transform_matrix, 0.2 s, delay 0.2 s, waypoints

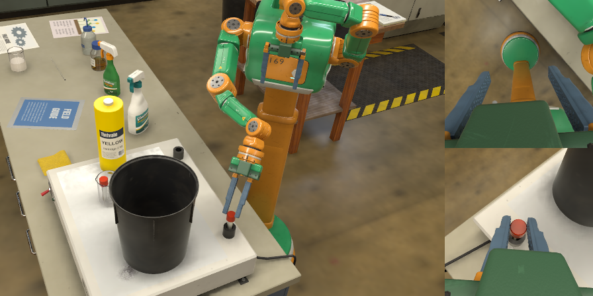R 590 -60 962, 70 -11 -71, -14 -99 1, 22. L 279 -9 1186, 0 0 -100, 0 -100 0, 80. Camera 1461 18 1904, -76 -11 -64, -21 97 9
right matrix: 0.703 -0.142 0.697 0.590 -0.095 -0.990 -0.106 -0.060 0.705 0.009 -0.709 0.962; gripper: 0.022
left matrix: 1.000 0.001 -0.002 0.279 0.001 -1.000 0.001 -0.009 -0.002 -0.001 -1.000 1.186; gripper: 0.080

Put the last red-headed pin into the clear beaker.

right matrix: 0.699 -0.141 0.701 0.590 -0.099 -0.990 -0.101 -0.059 0.708 0.001 -0.706 0.966; gripper: 0.000
left matrix: 1.000 0.001 -0.001 0.279 0.001 -1.000 0.000 -0.009 -0.001 0.000 -1.000 1.186
